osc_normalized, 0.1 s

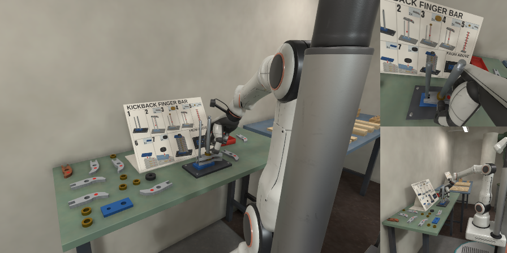R 495 -154 69, -4 34 -94, 93 -34 -16, 21, tips 25 36 155, 24 94 156, 9 62 93, -14 60 83, -31 58 75. Base. Camera -156 380 451, 79 -53 -30, -55 -84 2

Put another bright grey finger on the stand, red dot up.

[0.000, -0.005, 0.136, 0.000, 0.000, 0.000, 0.43, -0.004, -0.025, 0.048, -0.001, 0.020, 0.056, 0.000, 0.002, 0.015, 0.000, -0.003, 0.018, 0.004, -0.003, 0.012, 0.000, 0.000, 0.000]
